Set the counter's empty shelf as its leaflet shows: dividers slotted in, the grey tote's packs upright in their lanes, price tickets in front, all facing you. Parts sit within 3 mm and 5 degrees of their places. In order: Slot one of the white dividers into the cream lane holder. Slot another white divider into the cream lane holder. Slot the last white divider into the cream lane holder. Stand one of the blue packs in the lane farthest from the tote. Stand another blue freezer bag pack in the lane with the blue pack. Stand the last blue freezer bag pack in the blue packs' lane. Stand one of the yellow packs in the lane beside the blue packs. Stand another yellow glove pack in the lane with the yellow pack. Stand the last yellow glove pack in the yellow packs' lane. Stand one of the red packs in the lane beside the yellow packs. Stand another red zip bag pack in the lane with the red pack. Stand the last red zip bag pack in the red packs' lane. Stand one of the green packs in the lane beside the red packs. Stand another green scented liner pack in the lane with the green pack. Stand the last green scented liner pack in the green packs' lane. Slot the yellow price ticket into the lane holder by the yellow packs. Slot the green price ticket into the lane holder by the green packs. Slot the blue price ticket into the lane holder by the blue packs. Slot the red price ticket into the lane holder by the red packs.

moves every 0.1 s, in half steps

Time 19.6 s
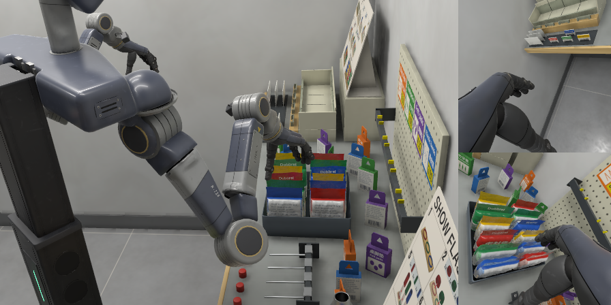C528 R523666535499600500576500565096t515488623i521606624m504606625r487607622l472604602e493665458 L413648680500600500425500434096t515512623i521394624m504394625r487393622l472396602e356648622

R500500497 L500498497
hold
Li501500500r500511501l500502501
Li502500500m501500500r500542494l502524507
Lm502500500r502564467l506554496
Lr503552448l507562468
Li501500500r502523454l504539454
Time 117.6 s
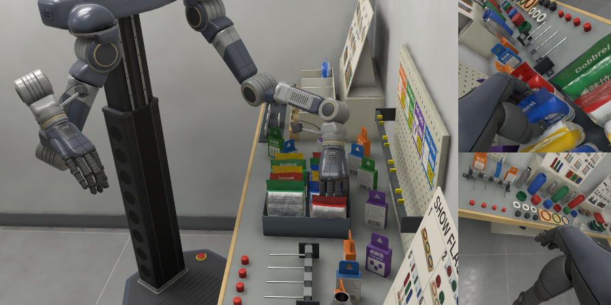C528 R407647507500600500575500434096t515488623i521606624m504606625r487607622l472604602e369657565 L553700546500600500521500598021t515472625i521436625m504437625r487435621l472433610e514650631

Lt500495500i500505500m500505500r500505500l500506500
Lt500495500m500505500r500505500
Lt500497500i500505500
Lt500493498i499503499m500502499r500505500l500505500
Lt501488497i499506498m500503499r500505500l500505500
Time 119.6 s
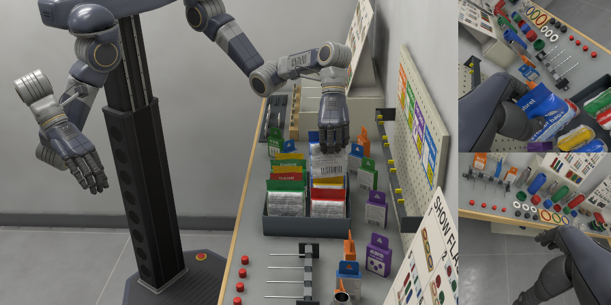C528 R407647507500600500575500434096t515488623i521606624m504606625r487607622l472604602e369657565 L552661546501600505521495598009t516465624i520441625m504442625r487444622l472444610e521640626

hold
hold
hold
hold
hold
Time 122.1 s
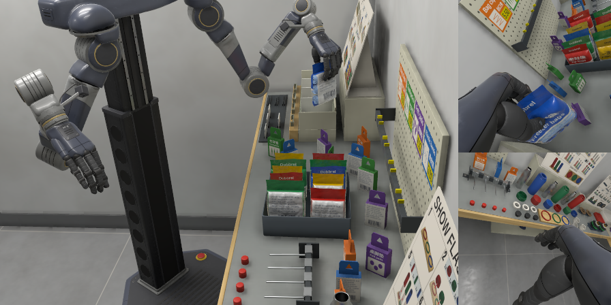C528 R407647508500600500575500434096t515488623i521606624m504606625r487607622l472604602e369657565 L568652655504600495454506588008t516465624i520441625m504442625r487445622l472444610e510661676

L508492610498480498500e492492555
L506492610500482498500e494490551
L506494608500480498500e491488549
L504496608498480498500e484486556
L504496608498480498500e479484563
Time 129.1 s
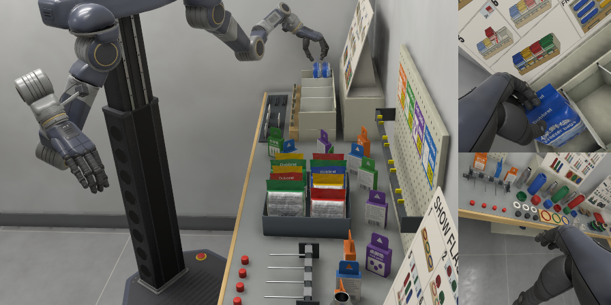C528 R407647508500600500575500434096t515488623i521606624m504606625r487607622l472604602e369657565 L579677766517599496404517521025t515472624i521433625m504432625r488432621l472430610e509643712

L498546500t500495499i500503499
L498540500t500501500i500499500m500501500
L498538500t500499500i500501500r500506500l500506500
L498534500t500504501i500498501r500501500l500501500
L498520500t500499500m500499500r500504500l500504500
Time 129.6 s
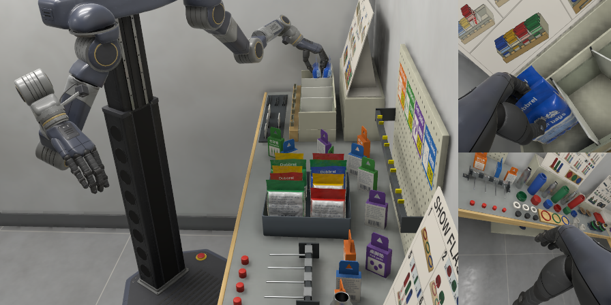C528 R407647508500600500575500434096t515488623i521606624m504606625r487607622l472604602e369657565 L579688766517599496404517521023t515472624i521434625m504433625r488435621l472433610e508644711

Lt501494499i500503499m500501500r500502500
Ll500503500
Lt500493499r500502500
Lt500492498i500504499m500501500
L500496498t500492498i500505499m500501500r500502500l500501500
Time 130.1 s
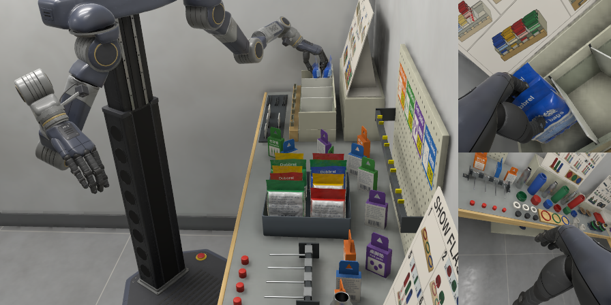C528 R407647508500600500575500434096t515488623i521606624m504606625r487607622l472604602e369657565 L579689766517599496404517521018t516468623i521435625m504435625r488437622l472436610e508644711

L500482498m500502500l500502500
L498468500r500502500
L498456500t501494498i500504499r500502500
L498448500t501493498r500502500
L496438500i500504499m500502499
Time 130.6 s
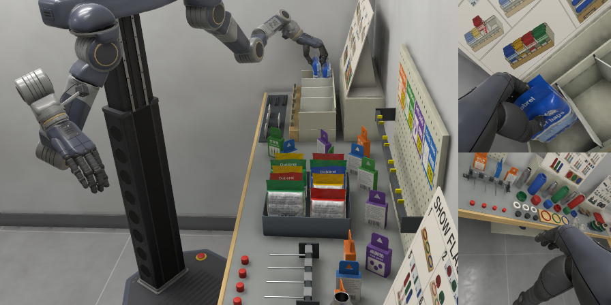C528 R407647508500600500575500434096t515488623i521606624m504606625r487607622l472604602e369657565 L579682766517599496404517521014t516465623i521437624m504436625r487438622l472437610e509644712

L494434501
L494442499r500502499l500501500
L496458498m500501500
L498476500i500504499
hold
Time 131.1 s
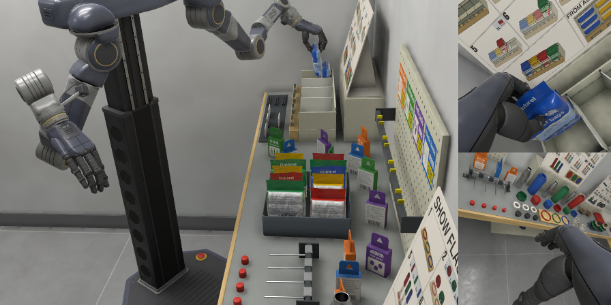C528 R407647508500600500575500434096t515488623i521606624m504606625r487607622l472604602e369657565 L579668766517599497404517521013t516465623i521437624m504437624r487439622l472438610e510641713

hold
Li500504499
hold
hold
hold
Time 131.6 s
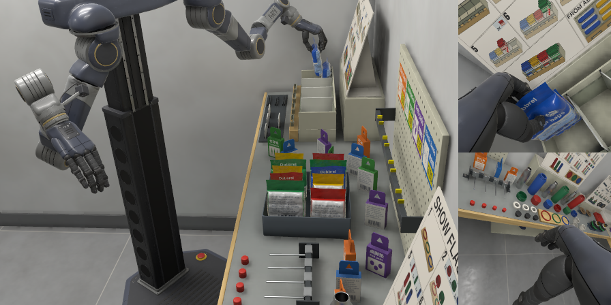C528 R407647508500600500575500434096t515488623i521606624m504606625r487607622l472604602e369657565 L579668766517599496404517521013t516465623i521437624m504437625r487439622l472438610e510641713

L494518501500504498500i500504499
L490540503502508498500
L489552505502508498500
L491554505502506498500
L496552502502504498500
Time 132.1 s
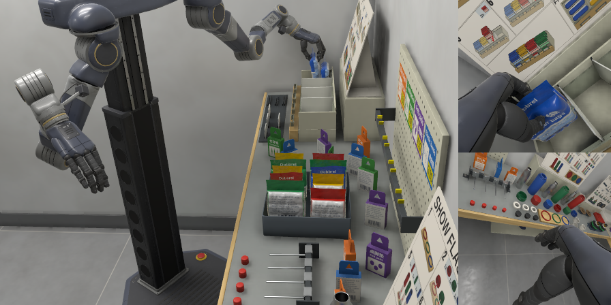C528 R407647508500600500575500434096t515488623i521606624m504606625r487607622l472604602e369657565 L577677767518598496405518526013t516465623i521437625m504437625r487439622l472438610e508642713

L498546500
L500536498
L500528500
L500514500500496496500t500496500i500503500r501500500l500499500
L498502500497490490500t499504501i500498501m500498501r500496500l500495500
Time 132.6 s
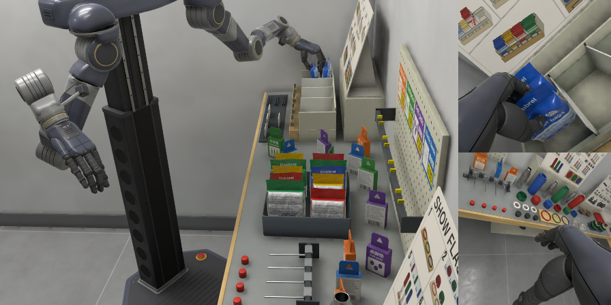C528 R407647508500600500575500434096t515488623i521606624m504606625r487607622l472604602e369657565 L578688767519598496406519527013t516465623i521437625m504437625r487439622l472438610e508643713

L498500498496488486500t499508501i500496500m500496500r500493500l501492500
L498498498498488484500t499508500i500496500m500496500r500493500
L498500498499492490500t500510500i500493500m500493500r500493500l500493500
L500496498500496496500t500506500i500495500m500495500
L500478500500498502500i500497500m500497500
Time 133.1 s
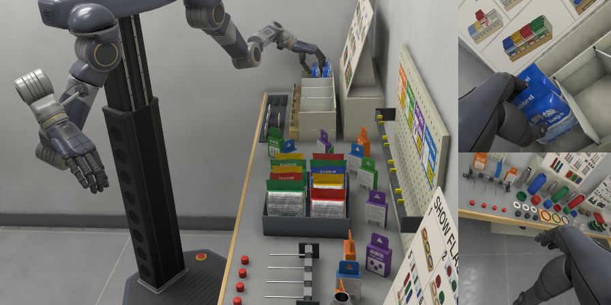C528 R407647508500600500575500434096t515488623i521606624m504606625r487607622l472604602e369657565 L578688767530595497406530518032t515477624i521430625m504429625r488430622l472428610e506648709

L500458500501500510500
L502446500502500514500
L504442498500500516500
L506446497500500522500t500499500
L508452499503500528500
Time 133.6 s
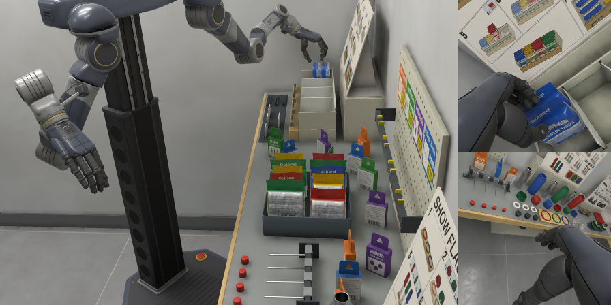C528 R407647508500600500575500434096t515488623i521606624m504606625r487607622l472604602e369657565 L579675767515599498403516518034t515478624i521429625m504429625r487429622l472427610e509644712

L508460499503500526500
L506470499502500520500
L502484500
L498494500500500502500
hold
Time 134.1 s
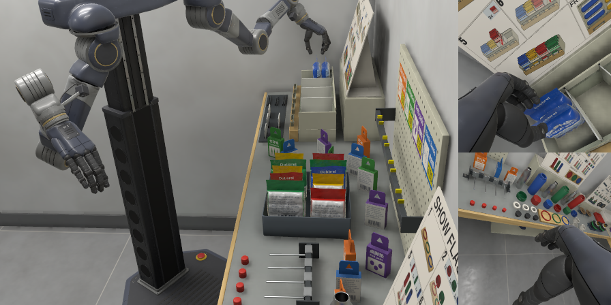C528 R407647508500600500575500434096t515488623i521606624m504606625r487607622l472604602e369657565 L580668767500600499402501518033t515477624i521429625m504429625r487429622l472427610e513637715

hold
hold
hold
hold
B505499501
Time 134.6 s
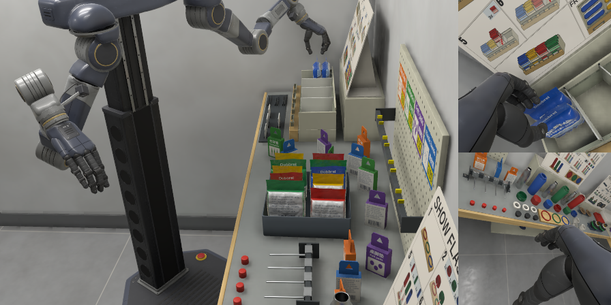C528 R407647508500600500575500434096t515488623i521606624m504606625r487607622l472604602e369657565 L580668767501600499402501518033t515477624i521429625m504429625r487429622l472427610e513637715

B516495503
B526492506
B526491507
B517494504
hold
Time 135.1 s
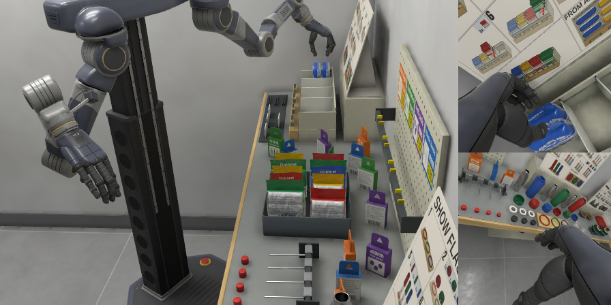C528 R416648496500600500576501435096t515488623i521606624m504606625r487607622l472604602e376657554 L584668758500600500401500516033t515477624i521429625m504429625r487429622l472427610e517637707

hold
hold
hold
hold
hold
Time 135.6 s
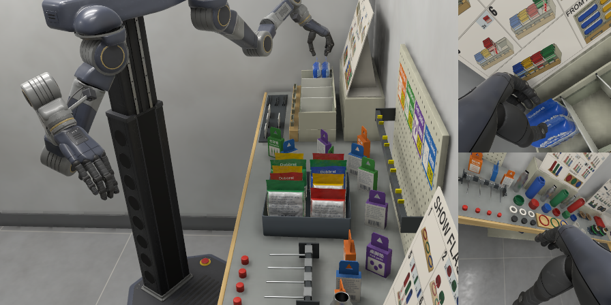C528 R414646499500600499576499435096t515488623i521606624m504606625r487607622l472604602e376657555 L583668761501600499401501516033t515477624i521429625m504429625r487429622l472427610e517637707

L501496494
hold
hold
L496500498
L495500472500494500500
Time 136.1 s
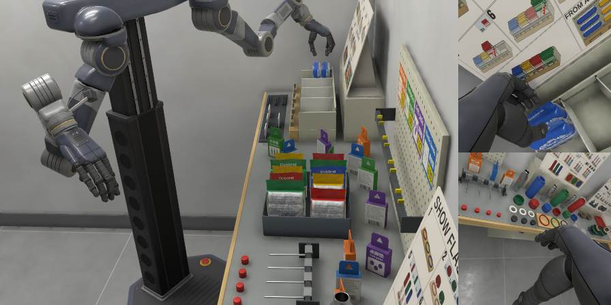C528 R415647498500600500576500435096t515488623i521606624m504606625r487607622l472604602e376657554 L583668760501600499401501516033t515477624i521429625m504429625r487429622l472427610e517638706

L493498444500488500500
L488498419500482500500t500496500i500502500m500501500
L485500403500478500500t500499500i500501500r500501500
L484502397500478500500t500497500i500501500
L484500397500478500500t500501500i500499500m500499500l500501500
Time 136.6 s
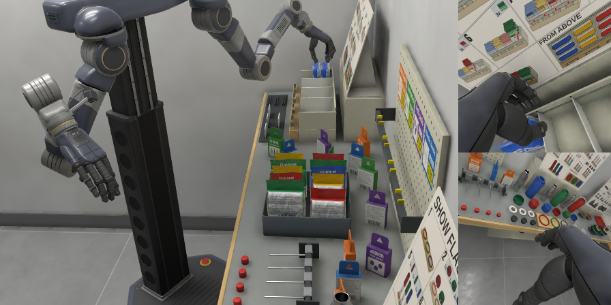C528 R415647498500600500576500435096t515488623i521606624m504606625r487607622l472604602e376657554 L580669737501600500400501499030t515475624i521431625m504430625r487429622l472427610e512655689

L486500397498478500500t500497500i500502500m500501500
L486502399498478502500t500501500i500499500m500499500r500501500
L486502399498478502500t500497500i500502500m500501500
L486500397500478500500t500501500i500501500m500502500r500501500l500501500
L484500397500478500500t500497500i500502500m500501500
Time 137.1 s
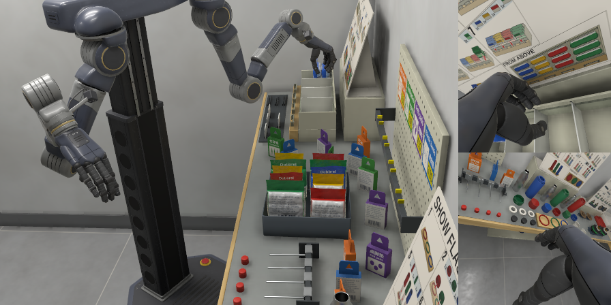C528 R415647498500600500576500435096t515488623i521606624m504606625r487607622l472604602e376657554 L577669708501600501403501477027t515473624i521432625m504430625r488431622l472428610e502666670

L484502399498478500500t500501500m500502500r500501500
L487502401498478500500
L486502399498478502500i500499500m500499500l500501500
L484502399498478502500i500500501m500501500
L484502399500476500500i500499500m500499500r500501500
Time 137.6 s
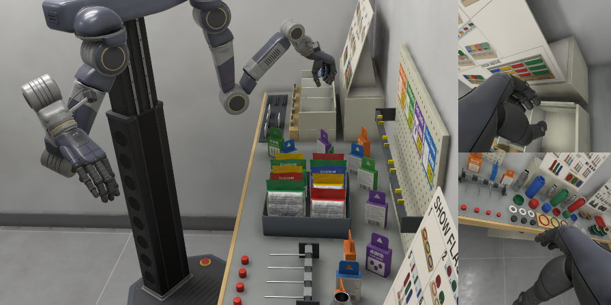C528 R415647498500600500576500435096t515488623i521606624m504606625r487607622l472604602e376657554 L573669679500600500410501456027t515474624i521432625m504431625r488431622l472429610e491669660

L484502399500476500500t500496500i500502500m500501500
L484500399498478500500t500499500i500501499m500501500
L483502401498478500500t500497500i500503500m500501500
L481502401498478502500t500502500i500500501m500501500
L479502402498478502500i500499500
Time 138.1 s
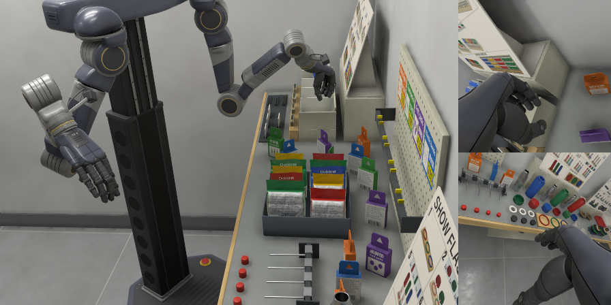C528 R415647498500600500576500435096t515488623i521606624m504606625r487607622l472604602e376657554 L568670651500600501422501437023t515472624i521434626m504432625r488432622l472430610e492669657

L479502406498478500500i500499500
L483502429498482500500e525494469
L490500455498488500500e501496452
L491500465498492500500e489498445
L489500465500494502500e485496445
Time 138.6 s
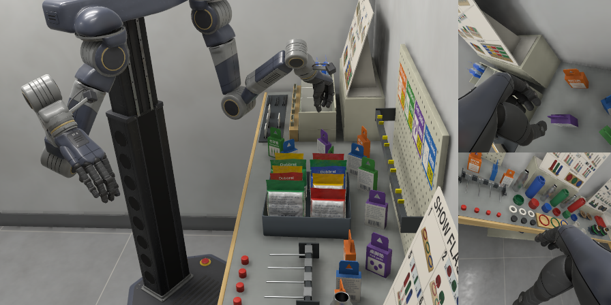C528 R415647498500600500576500435096t515488623i521606624m504606625r487607622l472604602e376657554 L564670633501600500432501427026t515474624i521433626m504433625r488432622l472430610e496668647

L491500465500492502500l500501500e485494447
L488502455500490500500t500499500e482490441
L484502439500486500500e475484428
L479502428500484500500e472478420
L476502416500482500500e470470414
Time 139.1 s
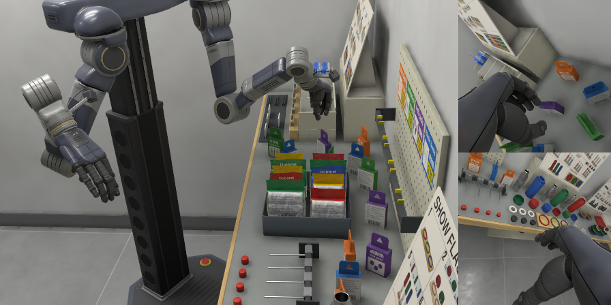C528 R415647498500600500576500435096t515488623i521606624m504606625r487607622l472604602e376657554 L561671619500600500441500420025t515473624i521433626m504433625r488432622l472430610e490664629

L473502406500480500500e467460411
L471502402498478500500e468450413
L471502402498478500500e472444418
L473502402500478500500e479438424
L473502404500478500500e485434427
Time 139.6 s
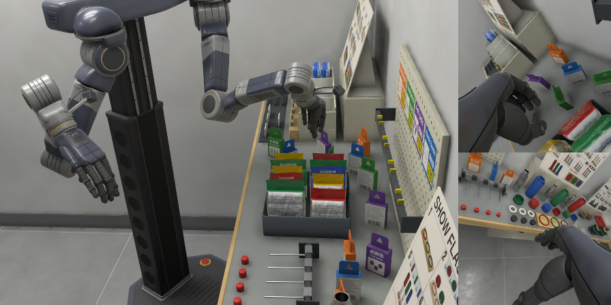C528 R414647497500600500576500435096t515488623i521606624m504606625r487607622l472604602e376657555 L552672589500600501460501408025t515473624i521433626m504433625r488432622l472431610e482650606

L473502404498478500500e494430434
L473502408498478500500e504426441
L479502424500482500500e512434455
L485502445498486500500e515450468
L493500473e510472483
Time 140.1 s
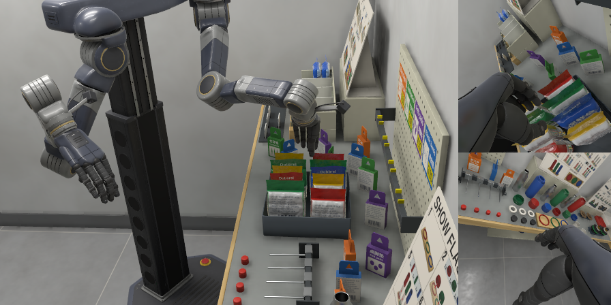C528 R414647497500600500576500435096t515488623i521606624m504606625r487607622l472604602e376657555 L546673566500600501478501402025t515473624i521433626m504433625r488432622l472431610e483632591

L497498494
hold
L498500504500500500500
L500500504
L502500504
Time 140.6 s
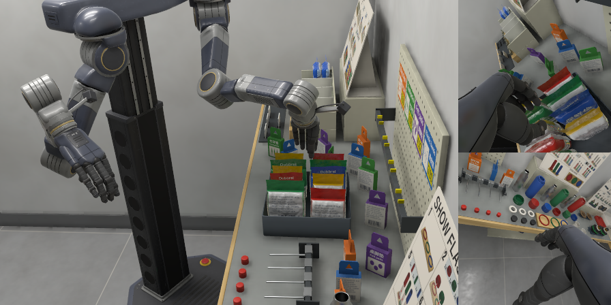C528 R414647498500600500576500435096t515488623i521606624m504606625r487607622l472604602e376657555 L545673564500600501479501402025t515473624i521433626m504433625r488432622l472431610e483631591

L518508504498500500500e510492497
L537520507496502500500e520488494
L547530510496502502500e530490497
L549538507496502500500
L537548507496500500500
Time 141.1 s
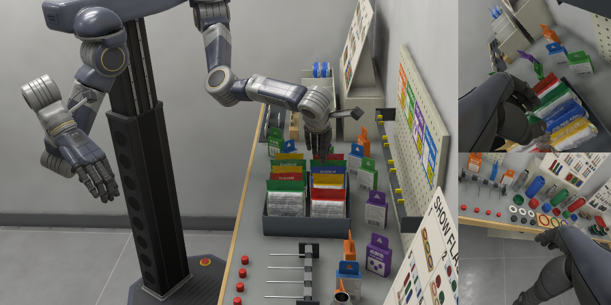C528 R415647498500600500576500435096t515488623i521606624m504606625r487607622l472604602e376657554 L555679565499600498477498403025t515473624i521433626m504433625r488432622l472431610e489630590

L519556506
L504554504
L500550502
L498544504
L500538504
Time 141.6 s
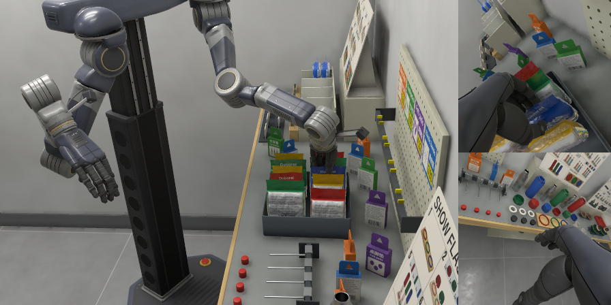C528 R414647498500600500576500435096t515488623i521606624m504606625r487607622l472604602e376657554 L557694566499600497478497403025t515473624i521433626m504433625r488432622l472431610e494633593

L500536502
L500532504
L498520504
L498508504i500501500
hold
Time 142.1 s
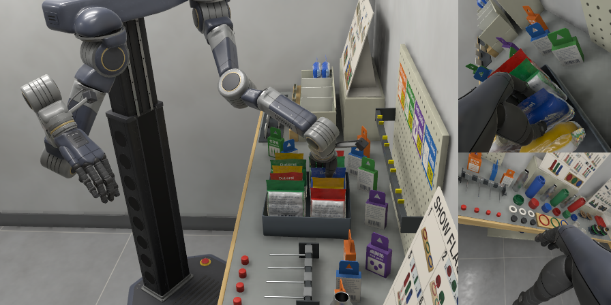C528 R414647498500600500576500435096t515488623i521606624m504606625r487607622l472604602e376657554 L557701565499600497478497403026t515474624i521432626m504433625r488432622l472431610e497634594

Lt500497501i500505500m500502501r500503500l500505499
Lt500490500i500506499m500504500r500505500l500506499
Lt500495500i500507499m500504500r500505500l501506500
Lt500492499i500507500m500505500r500505500l501505500
Lt500498499m500505500r500505500
